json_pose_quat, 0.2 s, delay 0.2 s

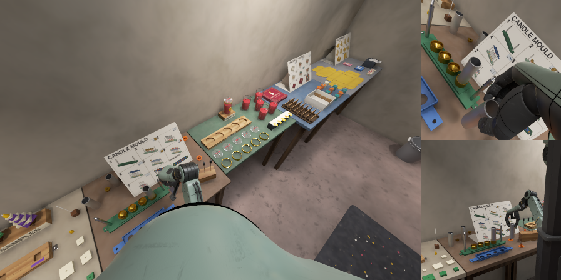R 449 132 163, 0 0 -100, 64 77 0, 30, tips 20 31 148, 31 80 150, 8 80 150, -13 49 71. Base. Camera 105 -13 923, 62 -11 -78, -17 -99 0
{"arm": {"position": [0.449, 0.132, 0.163], "rotation": [0.001, 0.341, 0.940, -0.002], "gripper": 0.030, "thumb": [0.020, 0.031, 0.148], "index": [0.031, 0.080, 0.150], "middle": [0.008, 0.080, 0.150], "ring": [-0.013, 0.049, 0.071]}, "base": [0.000, 0.000, 0.000]}

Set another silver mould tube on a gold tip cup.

{"arm": {"position": [0.445, 0.174, 0.254], "rotation": [0.000, 0.351, 0.936, -0.002], "gripper": 0.015, "thumb": [0.021, 0.048, 0.144], "index": [0.030, 0.073, 0.148], "middle": [0.008, 0.071, 0.147], "ring": [-0.013, 0.052, 0.068]}}
